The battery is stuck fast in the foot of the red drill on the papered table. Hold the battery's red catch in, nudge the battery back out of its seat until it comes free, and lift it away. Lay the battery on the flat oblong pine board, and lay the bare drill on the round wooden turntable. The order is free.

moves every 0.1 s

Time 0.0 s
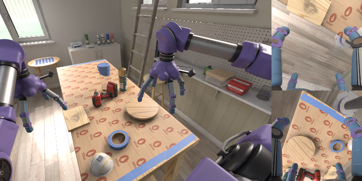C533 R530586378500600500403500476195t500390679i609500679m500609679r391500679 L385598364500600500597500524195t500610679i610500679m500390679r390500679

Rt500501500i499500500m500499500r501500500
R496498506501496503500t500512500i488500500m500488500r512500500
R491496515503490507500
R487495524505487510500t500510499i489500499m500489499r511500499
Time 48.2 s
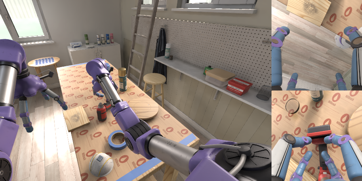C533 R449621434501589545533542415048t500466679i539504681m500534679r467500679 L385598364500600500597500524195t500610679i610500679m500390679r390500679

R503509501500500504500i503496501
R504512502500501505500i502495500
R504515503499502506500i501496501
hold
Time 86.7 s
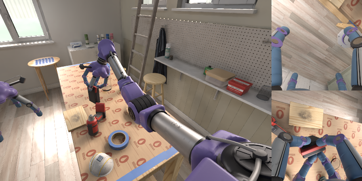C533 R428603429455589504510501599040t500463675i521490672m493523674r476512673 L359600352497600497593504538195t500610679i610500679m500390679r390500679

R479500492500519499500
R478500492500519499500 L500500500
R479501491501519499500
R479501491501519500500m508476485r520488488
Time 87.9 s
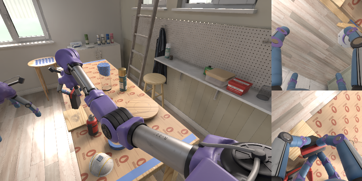C533 R402606420475590535580499560039t500463675i521490672m493523674r476512673 L358600351497600497593504538195t500610679i610500679m500390679r390500679

R480505492500519499500
R482508492500519500500
R484511494501518500500
R490514496501513499500
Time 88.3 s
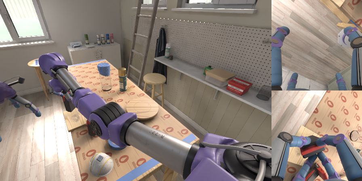C533 R394611417488591541595498532039t500463675i521490672m493523674r476512673 L358600351497600497593504538195t500610679i610500679m500390679r390500679

R496514498500507500500
R500511499
R500506500500500500500
hold
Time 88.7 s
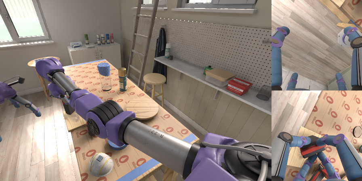C533 R393616416491591542597497526039t500463675i521490672m493523674r476512673 L358600351497600497593504538195t500610679i610500679m500390679r390500679

hold
hold
hold
R500503500
R501507500
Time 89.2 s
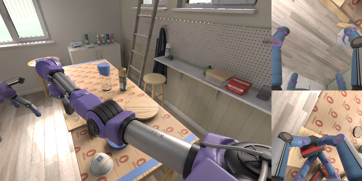C533 R393616416491591542596497526039t500463675i521490672m493523674r476512673 L358600351497600497593504538195t500610679i610500679m500390679r390500679

R501509500
R500507500
R500506499
R500504500
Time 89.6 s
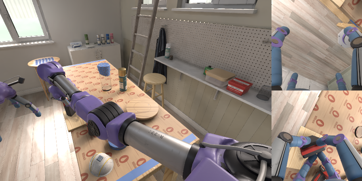C533 R393619417491591542596497526039t500463675i521490672m493522674r476512673 L358600351497600497593504538195t500610679i610500679m500390679r390500679

R500505500
R500506500
hold
R501506500m508477485r518488489
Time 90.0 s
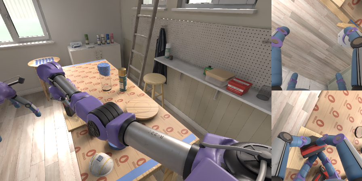C533 R393620417491590542596497526039t500463675i522489672m494522674r477512672 L358600352497600497593504538195t500610679i610500679m500390679r390500679

hold
hold
R501507501t500508497i490504495m504488493r509496495
Rt500501500i499500500m499500500r500500501
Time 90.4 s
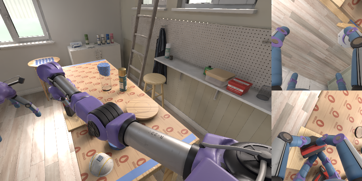C533 R392620417491590542596497526040t500463675i522488671m494522674r477513672 L358600352497600497593504538195t500610679i610500679m500390679r390500679

R501506500t500498500i502500500m500502500r498500500
R501506500t500496500i505501501m500505501r495500501
Rt500487501i519504503m502519502r481496503
Rt500477503i534505506m505536503r466492505
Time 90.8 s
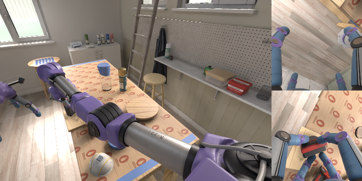C533 R392620416491590542596497526061t500453676i533488673m494534676r466511674 L358600352497600497593504538195t500610679i610500679m500390679r390500679

Rt500483503i539512506m505529503r470489505
Rt500492502i531511504m504517502r483492503
Rt500501501i508508502r495495502
Rt500502500i496503501
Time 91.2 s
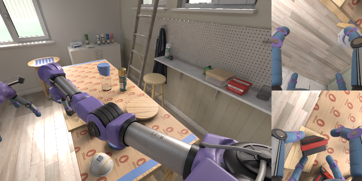C533 R393621416491591542596497526096t500441679i566499679m499557678r442502678 L358600351497600497593504538195t500610679i610500679m500390679r390500679

R500500500i492500501
Ri495500500r500499500
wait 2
R500499500i499500500
hold
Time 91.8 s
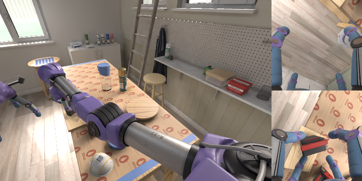C533 R393621416491591542596497526095t500442679i558500679m499557678r443500679 L358600351497600497593504538195t500610679i610500679m500390679r390500679

R500499500
R500499500
R500498500
R500497500
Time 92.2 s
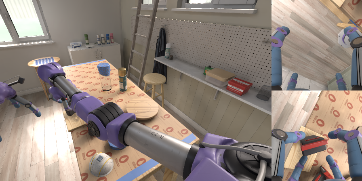C533 R393621416491591542596497526095t500442679i558500679m499557678r443500679 L358600351497600497593504538195t500610679i610500679m500390679r390500679

R500494500
R500489500
R500483500
R500478500
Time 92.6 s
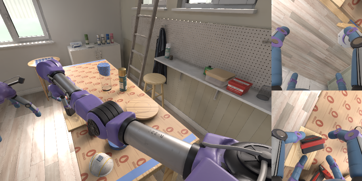C533 R393616417491590542596497526095t500442679i558500679m499557678r443500679 L358600351497600497593504538195t500610679i610500679m500390679r390500679

R500479500500496500500
R499482500500489501500
R500490500500485501500
R500496500501483502500
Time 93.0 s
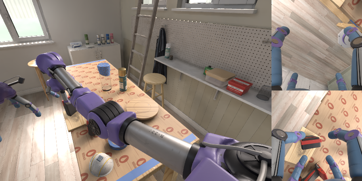C533 R392608416485590540592498539095t500442679i558500679m499557678r443500679 L358600351497600497593504538195t500610679i610500679m500390679r390500679

R499501500501482502500
R499502500501483501500
R499502500500483501500
R499502500500483502500
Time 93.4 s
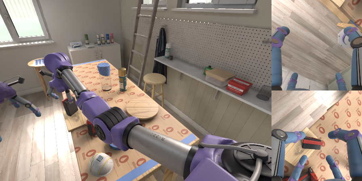C533 R391609416473589536579499561095t500442679i558500679m499557678r443500679 L358600351497600497593504538195t500610679i610500679m500390679r390500679

R499502501501483502500
R499502500501482501500
R498501500500482501500
R499501500500483502500
